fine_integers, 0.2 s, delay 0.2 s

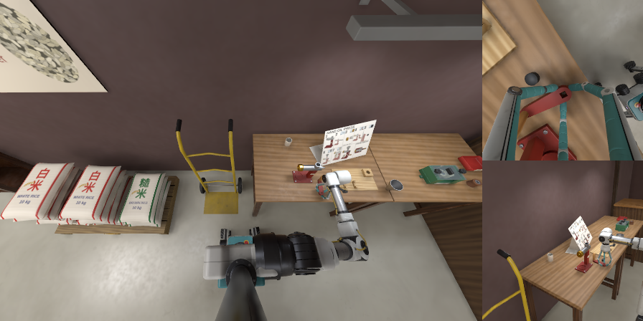R 382 -617 12, -1 -4 -100, -39 92 -4, 30, tips 0 -18 198, 17 11 198, -21 14 199. Base. Camera 42 -15 1166, 49 -1 -87, -4 -100 -1
38246,-61693,1204,6166,-30655,608,2973,0,-1812,19799,1662,1104,19808,-2146,1420,19875,0,0,0

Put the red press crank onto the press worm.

38121,-61370,3800,6113,-30722,484,1461,0,633,18864,-1223,-607,18509,1149,-986,18275,5,-16,2
